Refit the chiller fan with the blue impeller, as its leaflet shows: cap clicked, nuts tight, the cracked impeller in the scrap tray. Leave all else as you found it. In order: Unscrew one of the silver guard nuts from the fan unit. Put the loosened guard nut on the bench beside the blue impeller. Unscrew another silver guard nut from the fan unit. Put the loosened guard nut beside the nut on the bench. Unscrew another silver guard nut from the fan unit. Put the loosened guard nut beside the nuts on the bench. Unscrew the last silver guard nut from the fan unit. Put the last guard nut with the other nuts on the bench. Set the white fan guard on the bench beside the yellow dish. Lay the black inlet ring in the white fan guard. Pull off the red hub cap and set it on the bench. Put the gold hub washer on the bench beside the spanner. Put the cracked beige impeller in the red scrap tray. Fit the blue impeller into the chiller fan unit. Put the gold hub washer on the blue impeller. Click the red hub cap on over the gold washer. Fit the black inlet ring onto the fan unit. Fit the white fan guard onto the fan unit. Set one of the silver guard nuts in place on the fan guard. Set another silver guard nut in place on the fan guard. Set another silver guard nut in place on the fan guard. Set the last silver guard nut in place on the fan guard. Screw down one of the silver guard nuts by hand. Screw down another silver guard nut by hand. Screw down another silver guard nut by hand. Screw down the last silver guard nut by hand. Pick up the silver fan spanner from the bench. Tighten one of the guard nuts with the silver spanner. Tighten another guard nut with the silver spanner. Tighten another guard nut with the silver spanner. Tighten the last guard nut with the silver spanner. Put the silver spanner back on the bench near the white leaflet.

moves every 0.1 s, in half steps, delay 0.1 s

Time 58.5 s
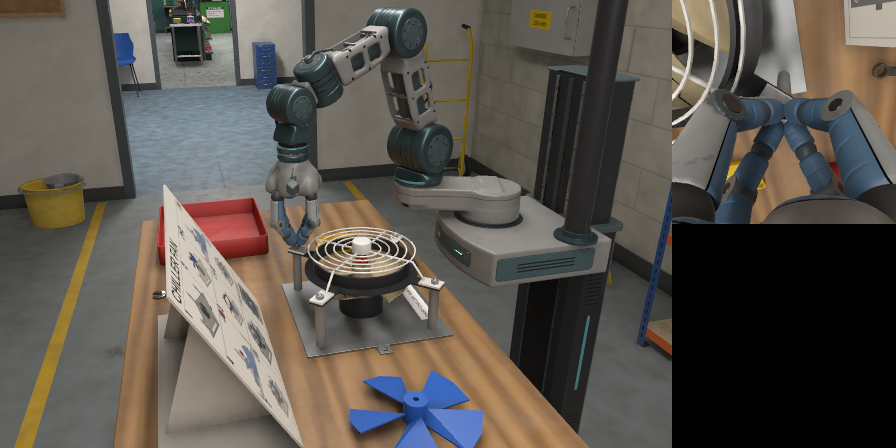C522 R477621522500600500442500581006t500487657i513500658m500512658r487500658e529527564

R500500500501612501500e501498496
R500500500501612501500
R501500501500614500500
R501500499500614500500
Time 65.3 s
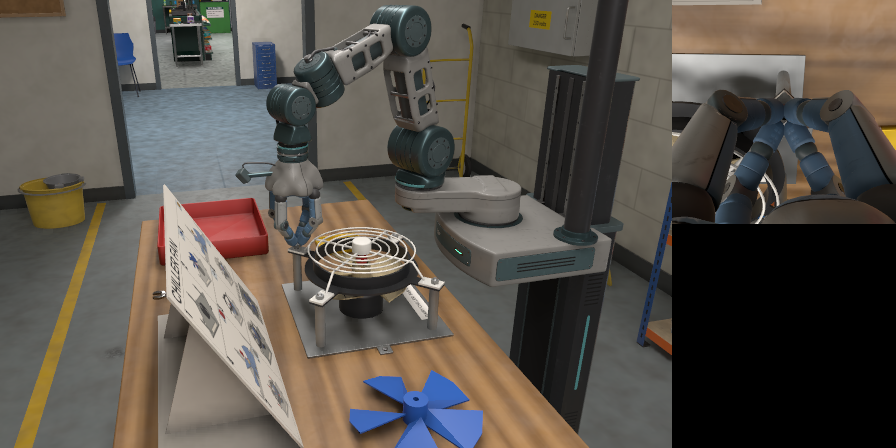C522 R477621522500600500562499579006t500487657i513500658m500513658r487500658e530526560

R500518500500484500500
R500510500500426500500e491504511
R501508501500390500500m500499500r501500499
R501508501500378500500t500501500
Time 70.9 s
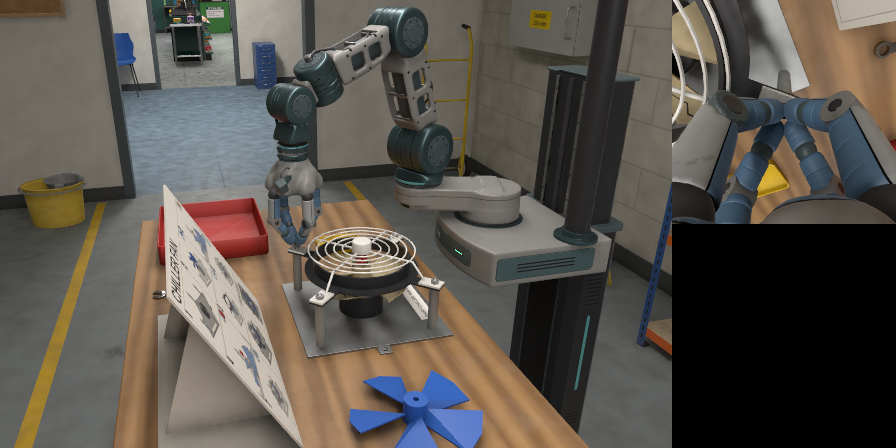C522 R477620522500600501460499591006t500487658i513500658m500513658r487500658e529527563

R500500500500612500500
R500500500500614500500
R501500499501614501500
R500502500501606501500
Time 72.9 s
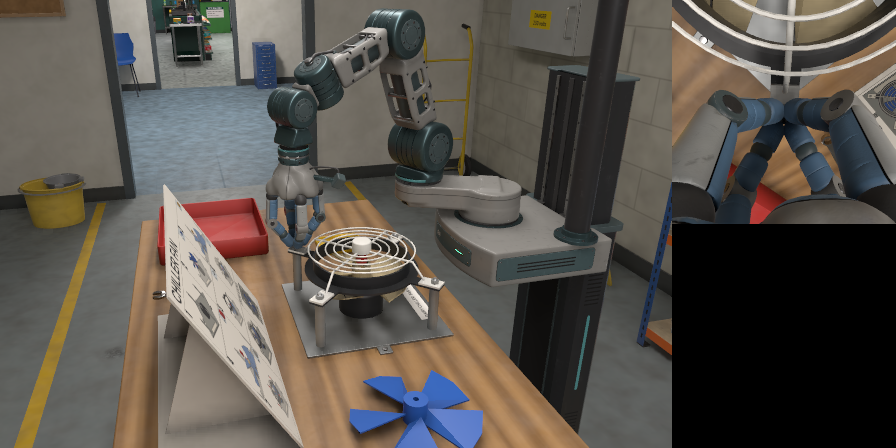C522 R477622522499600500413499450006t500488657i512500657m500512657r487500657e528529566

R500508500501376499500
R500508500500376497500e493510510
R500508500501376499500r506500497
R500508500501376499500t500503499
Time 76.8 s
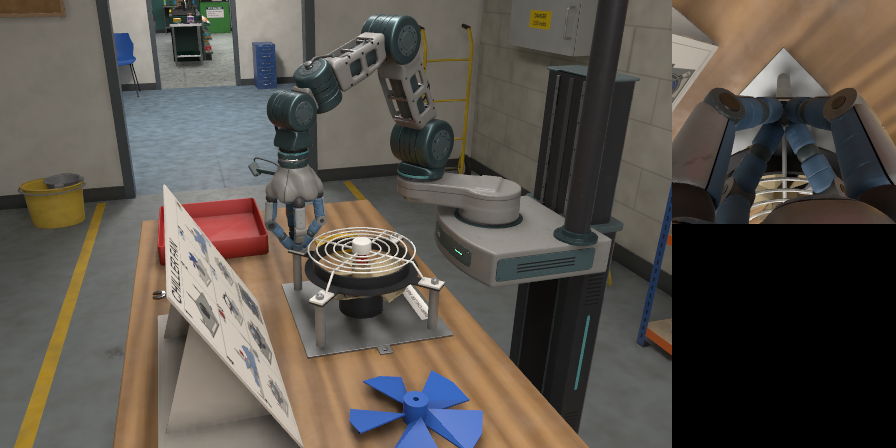C522 R477623522500600501597500524010t500485657i514500657m500515657r486500657e526531568

R500488500
R500486500
R500486500
R500486500
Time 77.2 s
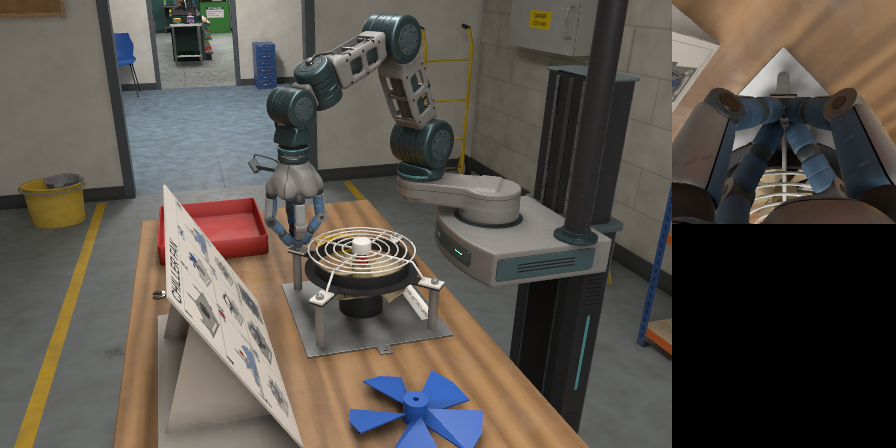C522 R478621522500600501597500524010t500485658i514500657m500515657r486500657e527531568

R501482499
R504472496
R511460489
R530448471
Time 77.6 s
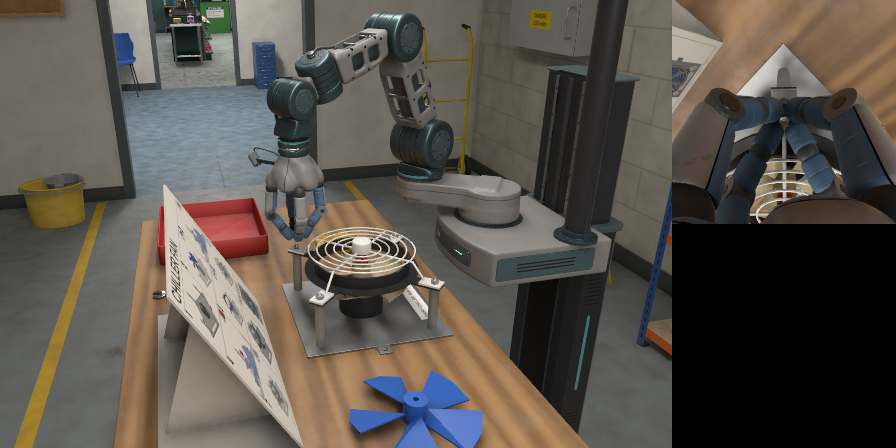C522 R478616521500600501597500524010t500485658i514500657m500515657r486500657e529530569

R551442449
R574450430
R587466417
R593484412
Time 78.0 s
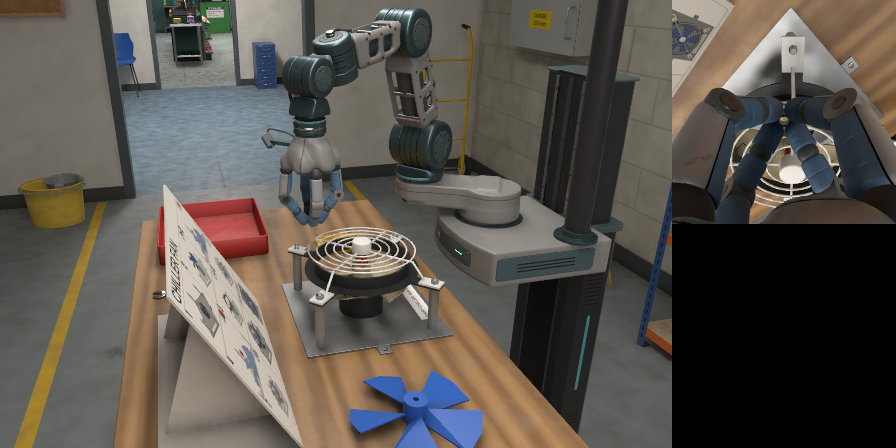C522 R491605510500600500597500524010t500486658i514500657m500515657r486500657e534527565

R594498410
R594508410e512508455
R594516410
R591526413
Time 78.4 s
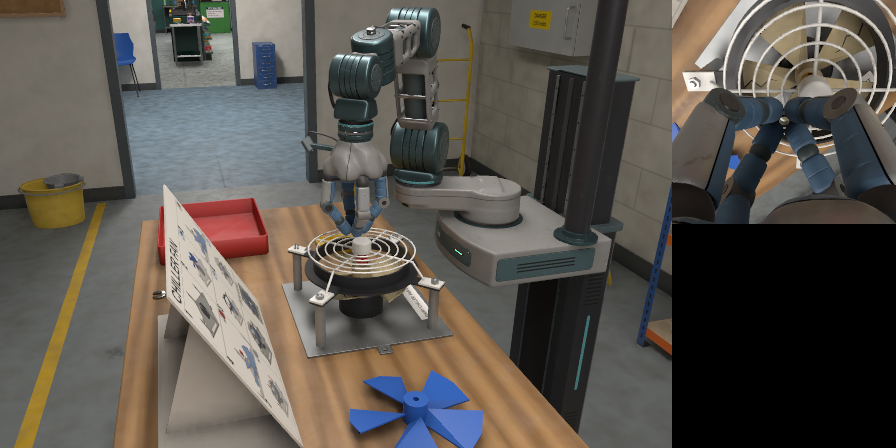C522 R508604493500600501597500524010t500486658i514500657m500515657r486500657e537528558

R590534412
R590544414
R585552419
R581566423
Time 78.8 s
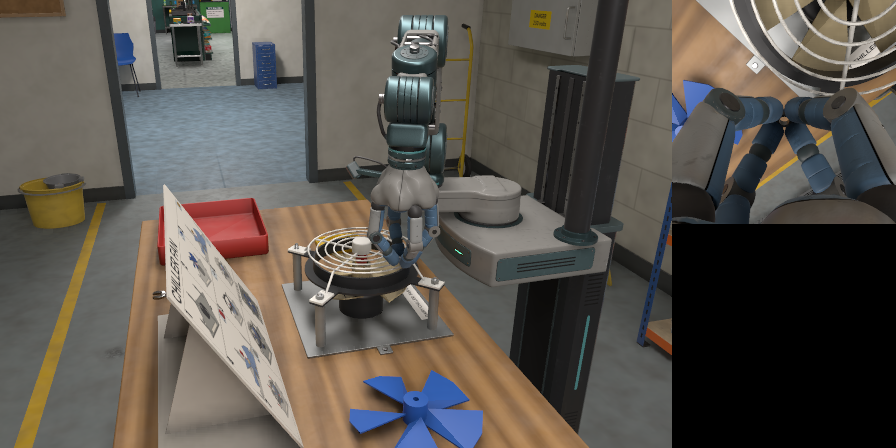C522 R530613472500600501597500524010t500486658i514500657m500515657r486500657e541532538

R574578430
R561590442
R546600455
R526598475
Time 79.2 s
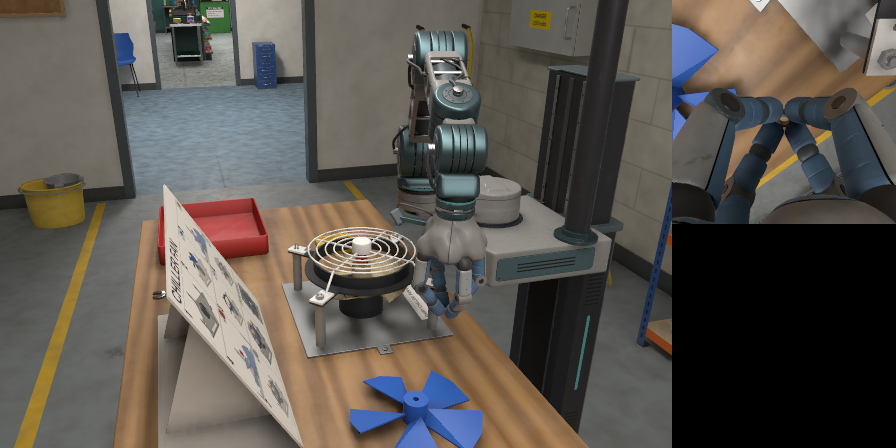C522 R545630458500600502597500524010t500486658i514500657m500515657r486500657e546539522

R509586492
R500562500e499528484
R499540501
R499520501
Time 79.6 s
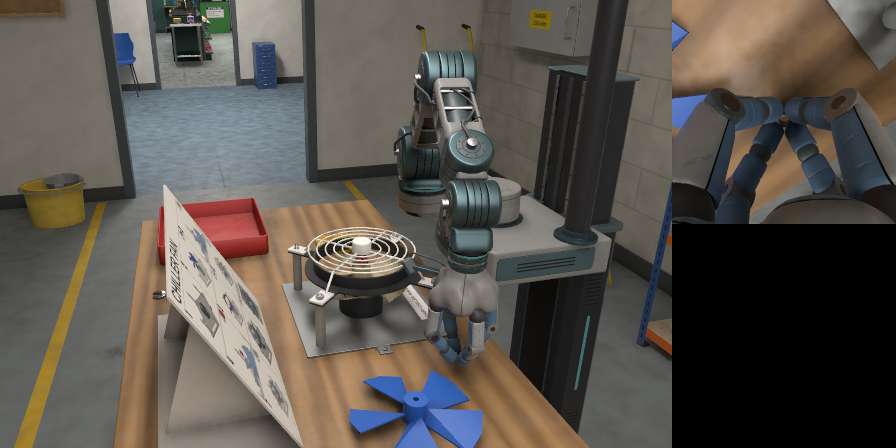C522 R548647456500600501597500524010t500486658i514500657m500515657r486500657e547545517

hold
hold
R500500500
hold
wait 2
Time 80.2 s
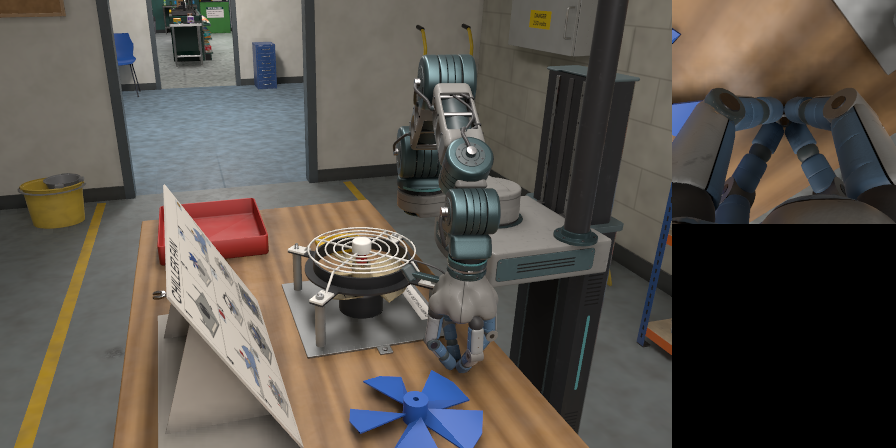C522 R548648456500600501597500524010t500486657i514500657m500515657r486500657e547545517

Rt500503498i495500498m501495498r504500498
Rt500501500i499500500m500499500r501500500
Rt500498500i502500500m500502500r498500500
Rt500496500i504500500m500504500r496500500
hold
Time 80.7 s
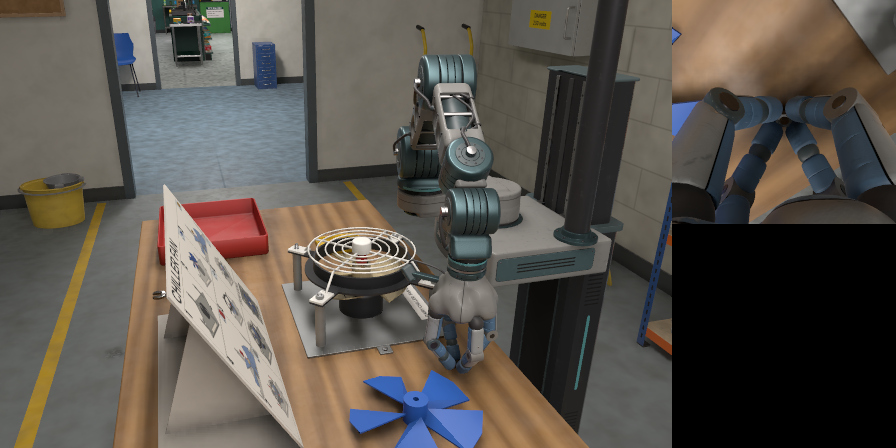C522 R548648456500600501597500524014t500484658i516500658m500517658r484500657e547545517

Rt500497500m500503500
Ri502500500
hold
R500498500t500499500
R500490500
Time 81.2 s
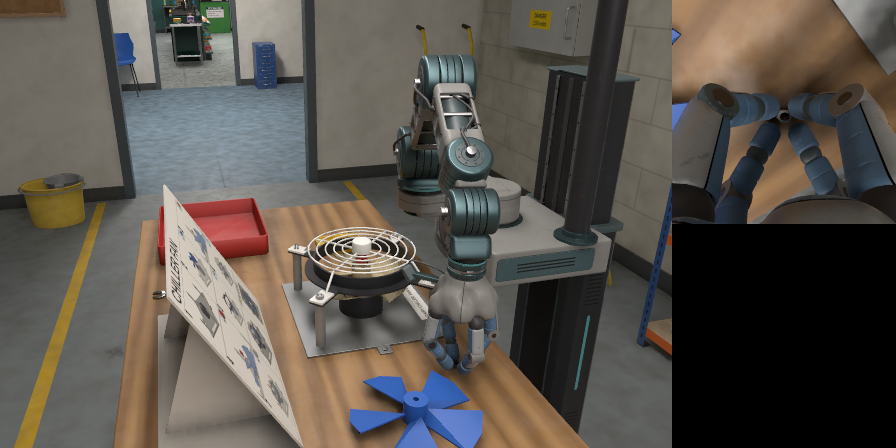C522 R548648456500600501597500524019t500481657i519500658m500519657r482500657e547545517

R500482500
R499472499r499500500
R497474500
R499484501
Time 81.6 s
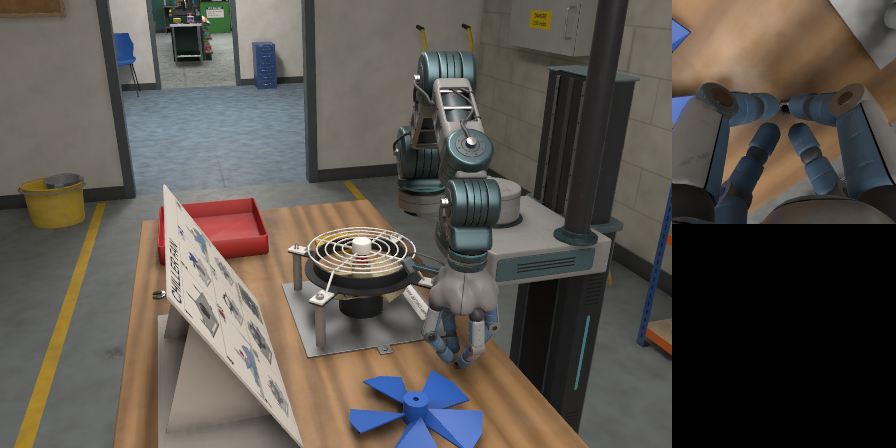C522 R547643456500600501597500524020t500480657i519500658m500519658r481500657e546543519

hold
hold
R500484500500524500500t500503500i496500500m500496500r503500500
R497466500500554500500t500505500i495500500m500495500r504500500
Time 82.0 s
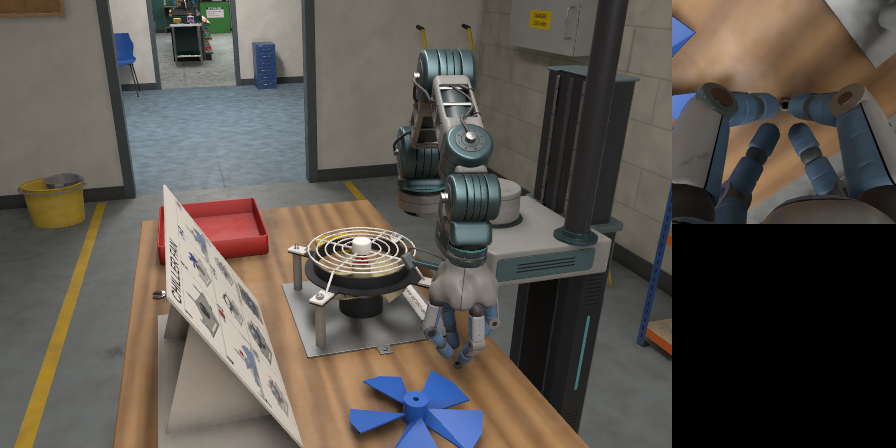C522 R547641456500600501598500517019t500481657i519500658m500519658r481500657e546543519

R491456503500582500500i495500500m500495500
R483456506500602500500t500505500i495500500m500495500r504500500
R472456508500612500500t500501500i498500499m500498499r501500500
R462454510501614501500t500506497i491500495m500491495r509500496
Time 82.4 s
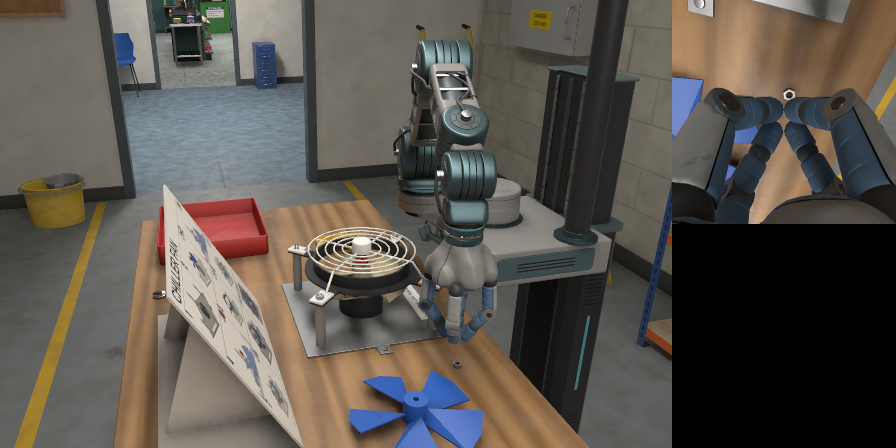C522 R545633456500600500591500459008t500486657i513500658m500514658r485500657e546540522

R455456511501614501500t500501500i499500500m500499500r502500500
R453458512500614500500t500505498i493500497m500493497r506500497
R449462514500614500500t500502499i497500499m500497499r502500499
R446464514500614500500t500502499i496500498e480496517
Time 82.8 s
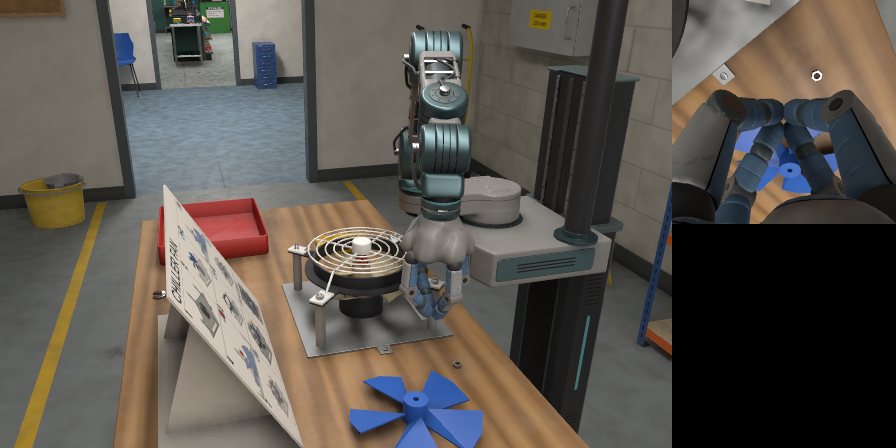C522 R534623459500600500520500402004t500489657i511500657m500511657r488500656e542535527

R445466515500614500500e480498517
R445470518500614500500e482496515
R443472517500614500500e482494510
R443474514500614500500e482496510
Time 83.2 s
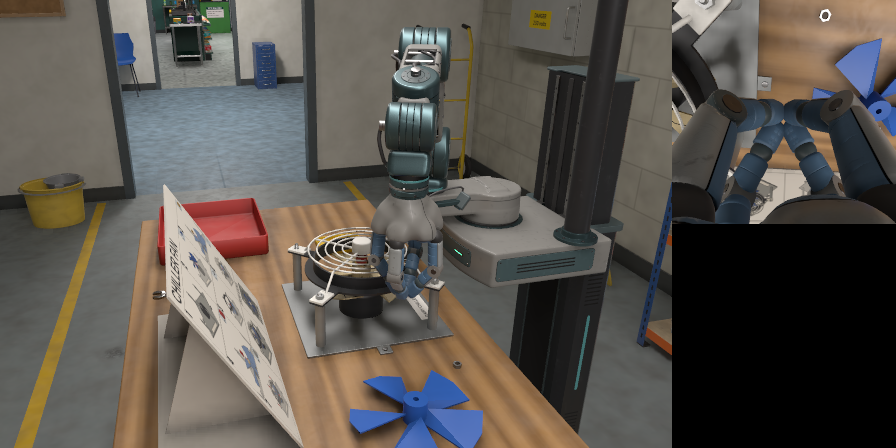C522 R523617462500600500449500414004t500488657i511500657m500511657r488500656e539535530

R442476515501614501500
R440478517501614501500
R440480517500612500500
R438484517500612500500
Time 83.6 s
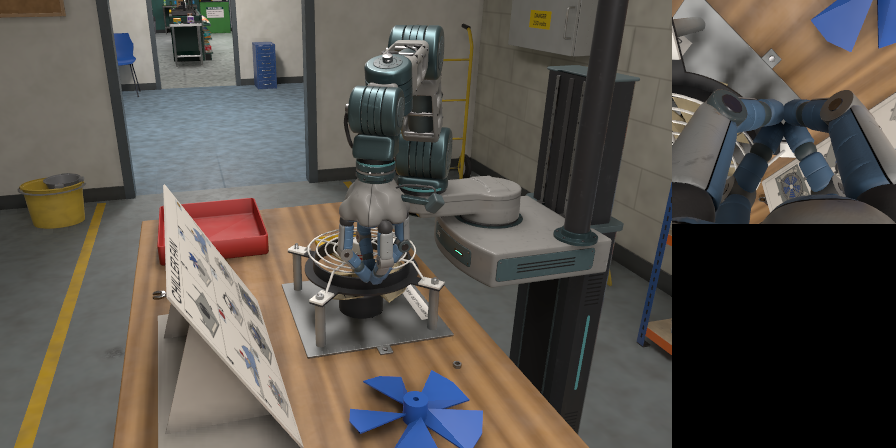C522 R511611465500600501402500481004t500488657i511500657m500511657r488500656e535534532

R439490518500614500500
R442494515501614501500
R446502514501614501500
R452510514500614503500e482508498
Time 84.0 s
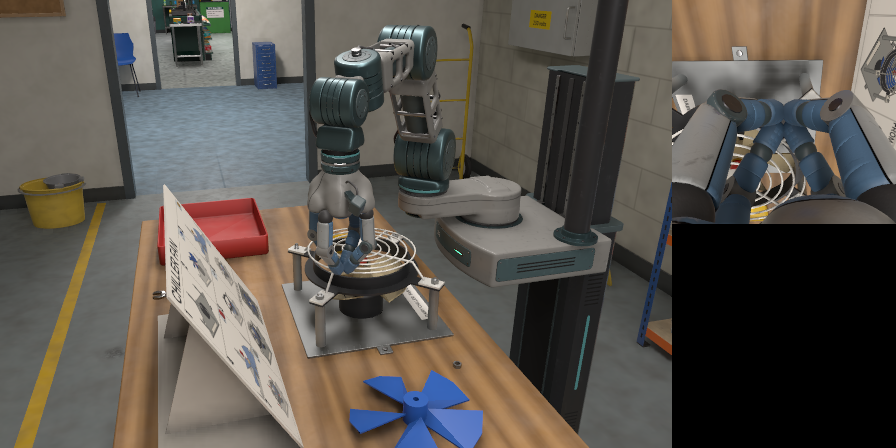C522 R497610469501600501428500569004t500488657i511500657m500511657r488500656e530534532

R463518511500614503500
R474524508499610501500
R486532503499592501500
R494532503500568500500
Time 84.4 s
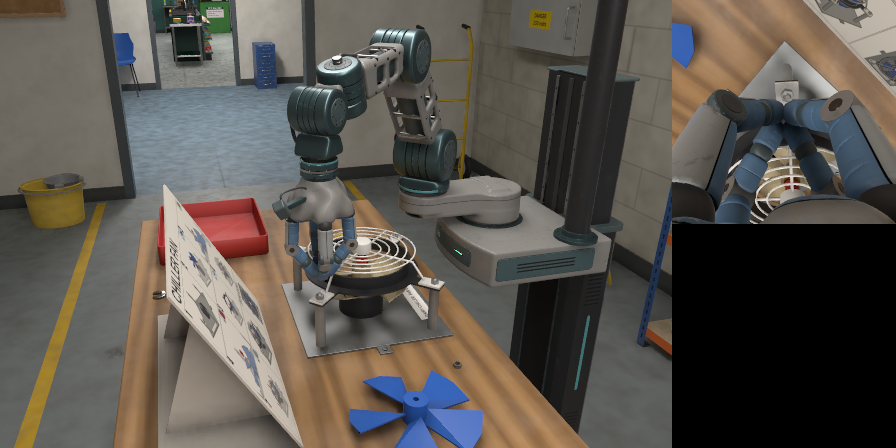C522 R490615471500600500497500600004t500488657i511500657m500511657r488500656e527535531

R499518501500538500500
hold
hold
R501500501
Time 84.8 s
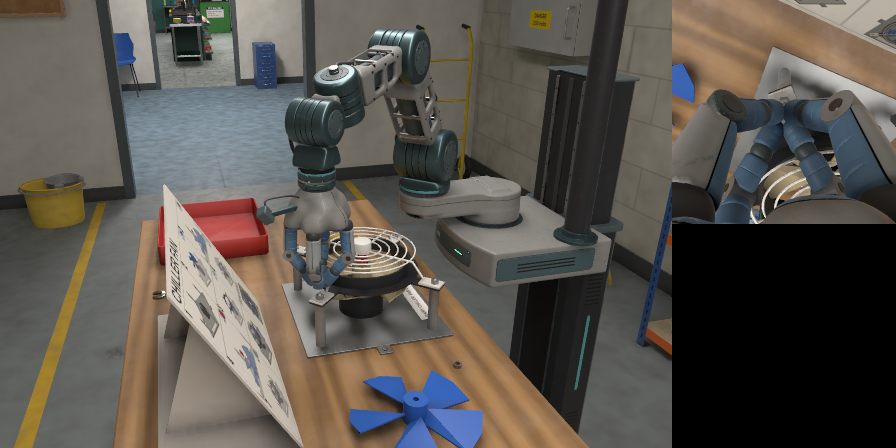C522 R490617471500600500514500599004t500488657i511500657m500511657r488500656e527536531

hold
R500500500
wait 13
R500514500500522500500
R500528500500540503500
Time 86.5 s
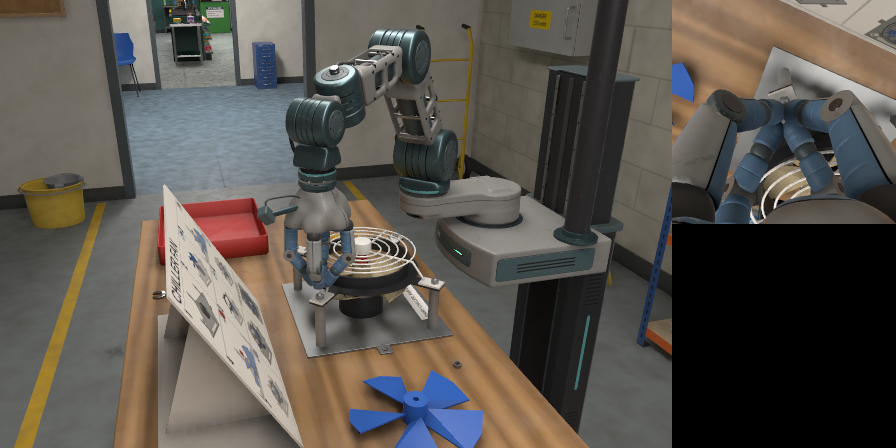C522 R490618471500600500515500599004t500488657i511500657m500511657r488500656e527536530

R500532500500530503500
R501526501500504500500
R501516501500452500500
R500508500500404500500t500503499i495500498m500495498r505500498
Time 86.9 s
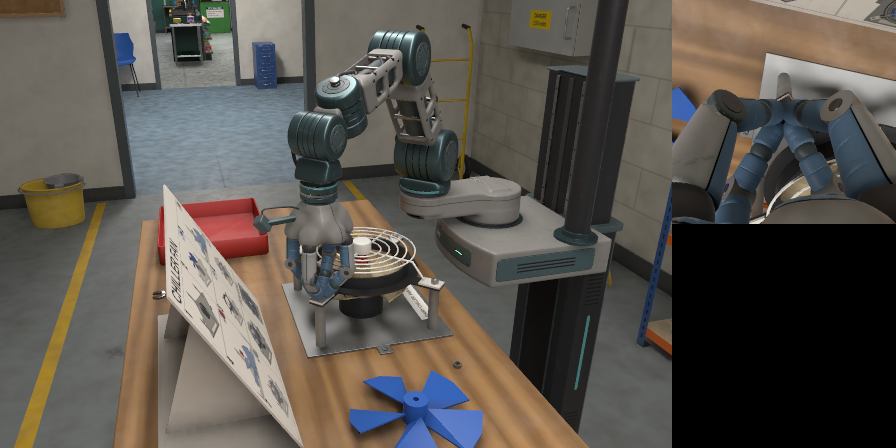C522 R490623471499600500527500596003t500488657i510500656m500511656r488500656e527536530

R500506500501382499500i495500498m500494498
R500506500501376499500t500503499m500495498
R501508499501376499500t500503498i497500499e493512507
R500508500501376499500m500495497
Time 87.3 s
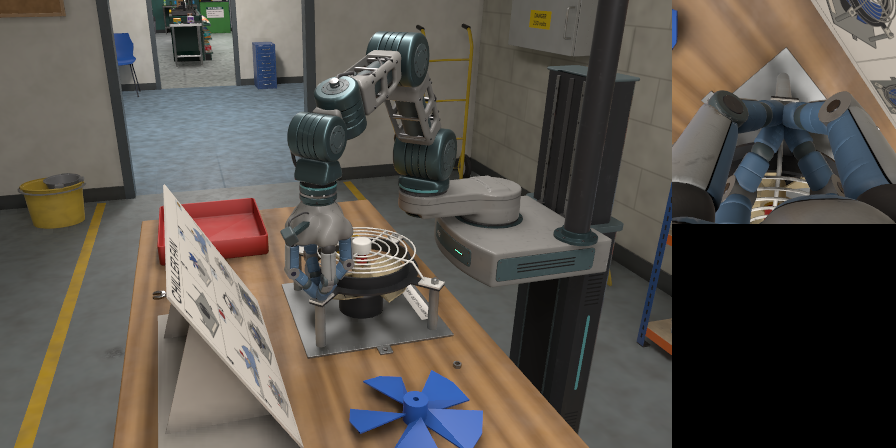C522 R490623471499600500456500590001t500490656i508500655m500510656r490500656e526537530

R500508500501376499500i497500499
R500508500501376499500t500502499i496500498
R500508500501376499500m500495498r503500499
R500508500501376499500
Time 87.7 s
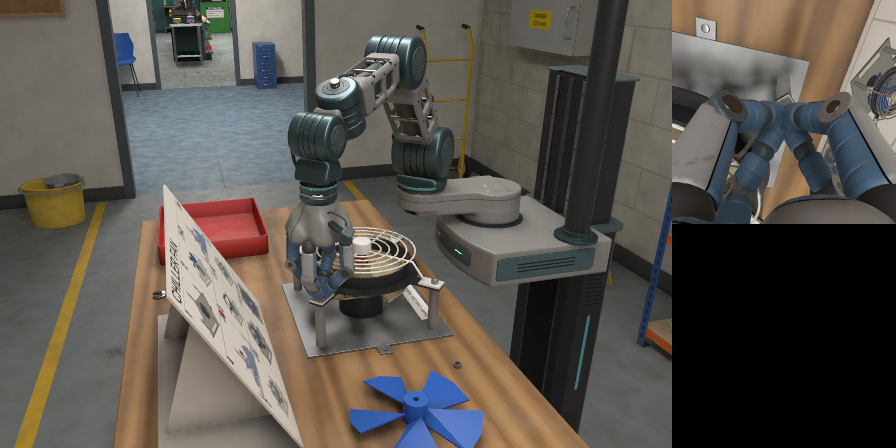C522 R490623471499600500402499521001t500490656i508500655m500509656r491500655e525538531

R500508500501376499500
R500508500501376499500
R500508500501376499500
R500508500501376499500
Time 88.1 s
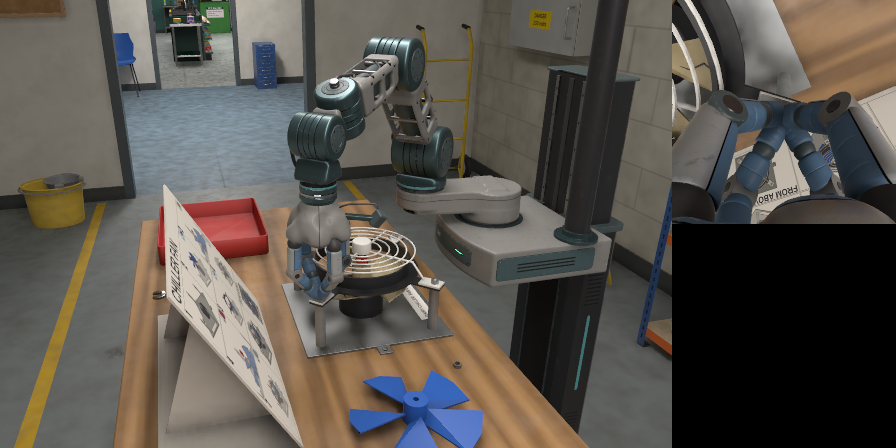C522 R490623471499600500430500428000t500490656i508500655m500509656r492500655e525539532

R501508501500376500500e496510504
R501508501500376500500r502500499e496512507
R501508501503378500500
R500508500503378500500
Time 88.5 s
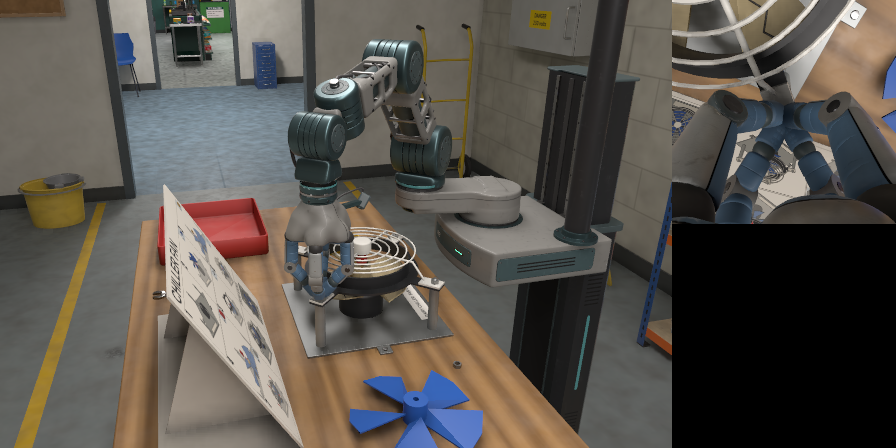C522 R490623471499600499502499400001t500490656i508500655m500510656r491500655e524541533

R500508500501376499500
R500508500501376499500
R499508501500376500500
R500508500500376500500
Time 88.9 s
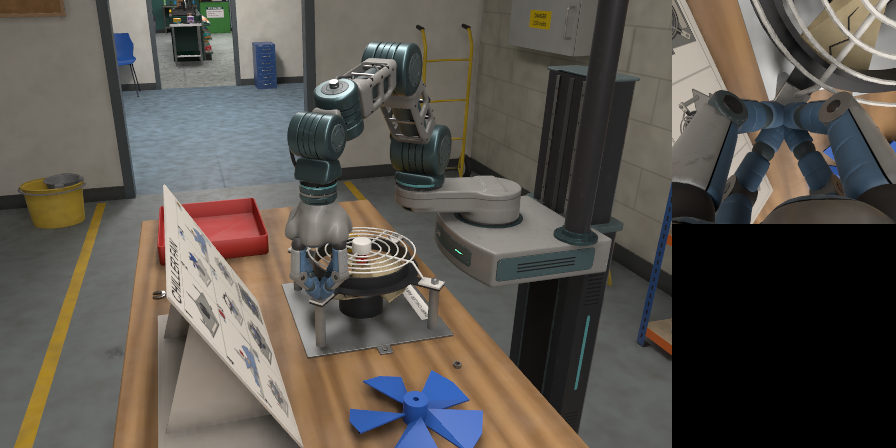C522 R490623471500600500586500448000t500491655i508500655m500510656r491500655e524542533

R500508500501376501500
R500508500501376501500
R500508500501376499500e496512501
R497508500501386499500e496514504
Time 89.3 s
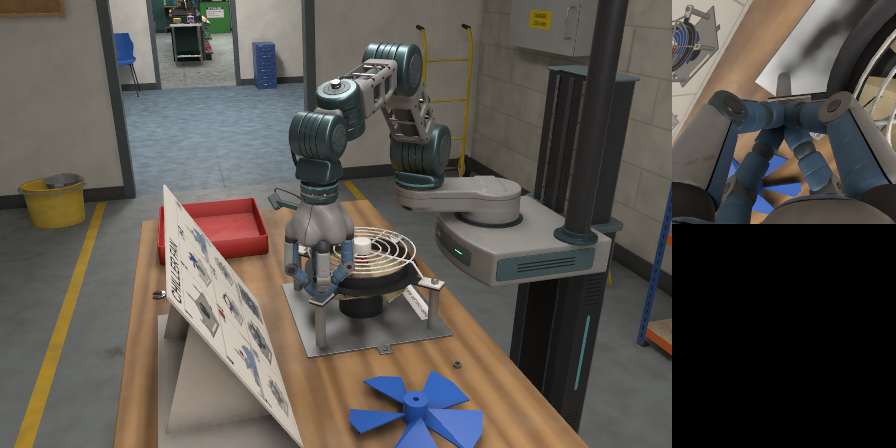C522 R491623471499600500597501524000t500491655i509500655m500510656r490500656e524542533

R499508499500426500500
hold
hold
hold
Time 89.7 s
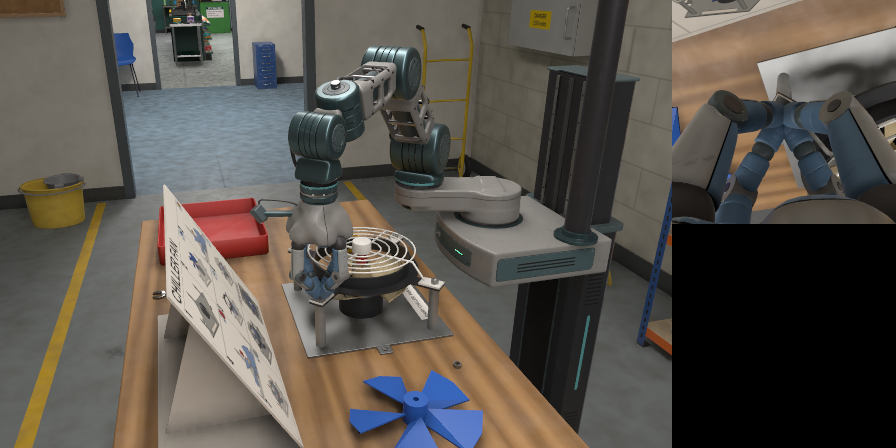C522 R490623471499600500570501571001t500490656i509500655m500509656r490500656e524543534

R500498500500544500500
R500488500500592500500
R500488500500612500500
R500494500500612500500t500505498i493500497m500493496r506500497
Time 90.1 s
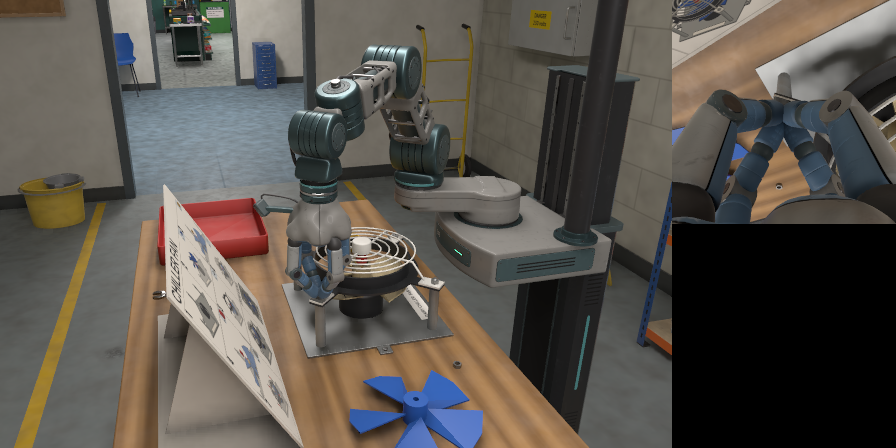C522 R490621471499600500593501535003t500489656i510500656m500510657r489500656e524542533

R500498500500608500500i492500496m500491495r507500496
R500500500500570500500t500499501i502500501m500501500r499500501
R499500501500526500500m500501501
hold
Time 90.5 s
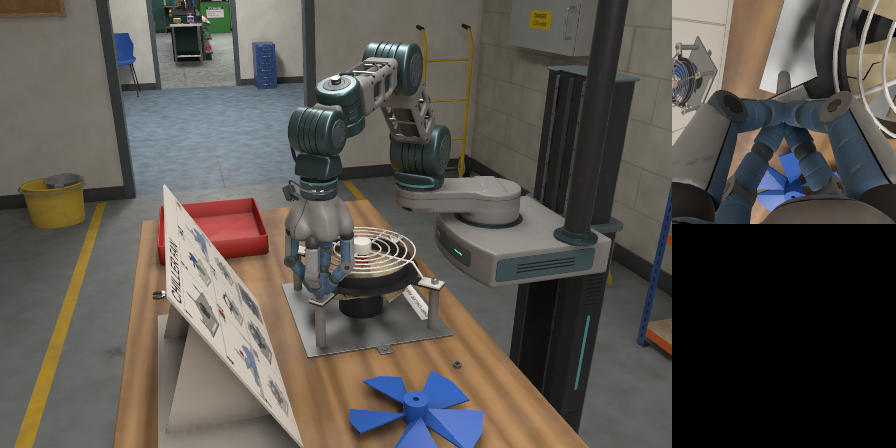C522 R490621471499600500597501476003t500489657i511500657m500511657r489500656e524541533

hold
R500500500500520500500
R501500499499546499500
R501500499499576499500
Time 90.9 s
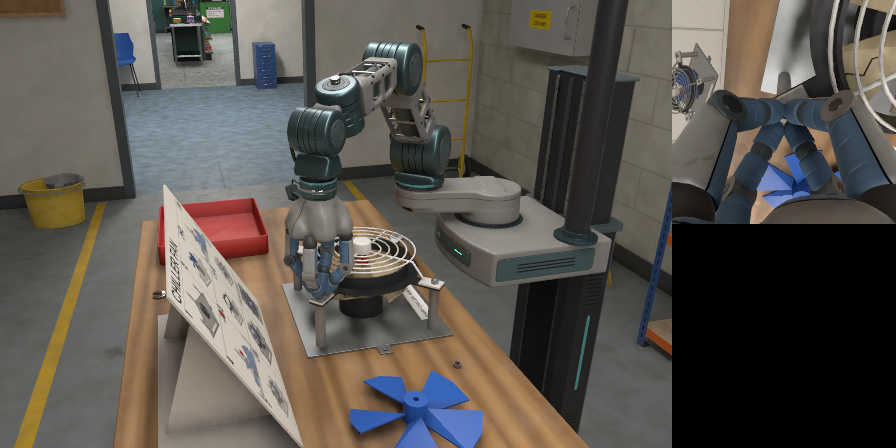C522 R490621471500600500593501464006t500487658i512500657m500513658r487500657e524541533

R500500500500600500500
R500500500500610500500
R500500500500612500500
R500500500500614500500
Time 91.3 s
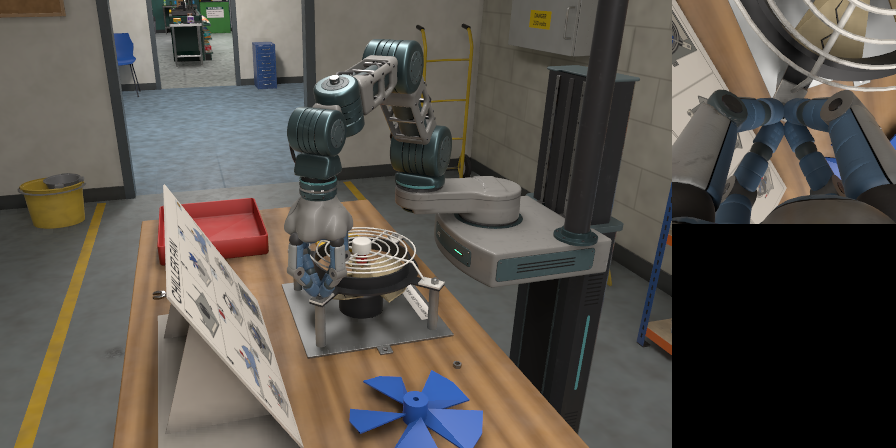C522 R490621471500600500555500417006t500487658i512500657m500513658r487500657e524540533

R499500501500614500500
R500500500500612500500
R499500501500612500500e499502501
R500500500500612500500
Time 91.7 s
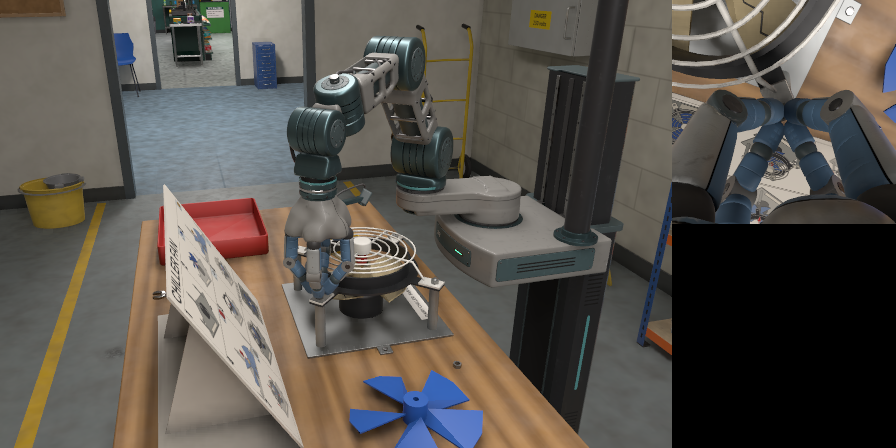C522 R490621471500600500465500406006t500487658i512500657m500513658r487500657e525539532

R501500501500614500500
R500500500500614500500
R501500499500612500500
R499500501499612501500
